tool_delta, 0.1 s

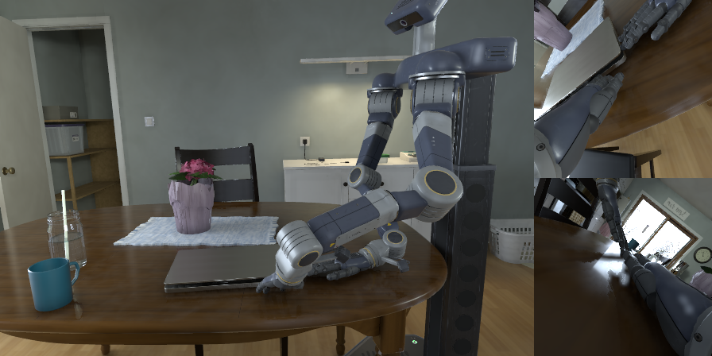R 161 478 850, -55 82 -16, -79 -57 -23, 27, tips 56 104 75, 27 144 96, 4 147 109, -17 144 99, -40 122 86. L 39 444 687, -1 100 -6, 23 -5 -97, 35, tips 55 -104 75, 27 -143 97, 4 -163 88, -18 -144 99, -40 -123 85. Camera 1198, 0 18 98, 100 3 0

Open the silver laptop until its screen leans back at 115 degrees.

R499510502495499501509t500500500i500499499m498519473r500502496l500502498 L505504518486503503484t500500500i500501499m508532532r500502501l500500500
